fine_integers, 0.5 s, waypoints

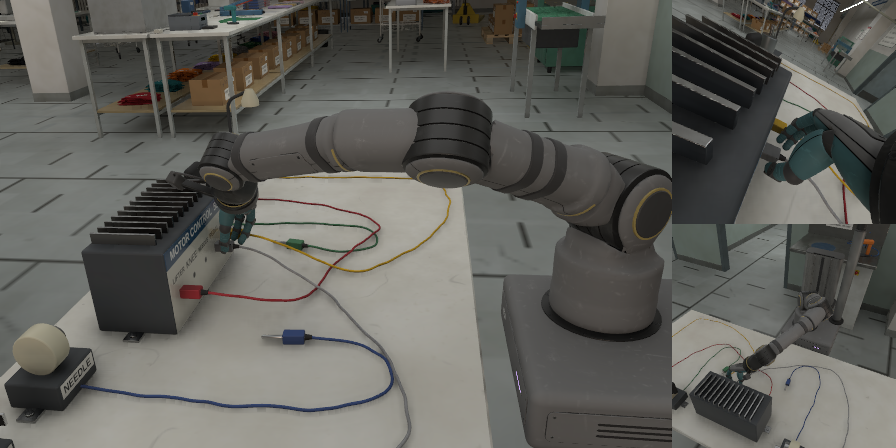R 610 -120 61, 31 -5 -95, -19 -98 0, 30, tips 12 17 104, 18 60 105, 4 59 105. Base. Camera 296 739 477, 15 -90 -40, -99 -14 -4
60981,-11982,6086,30629,-2896,4955,2957,1239,1734,10399,1782,5997,10510,367,5904,10501,0,0,0

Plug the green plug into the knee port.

59415,-12571,8047,30532,-2992,4833,2983,1272,1859,10452,1783,6015,10487,370,5910,10498,56,28,3
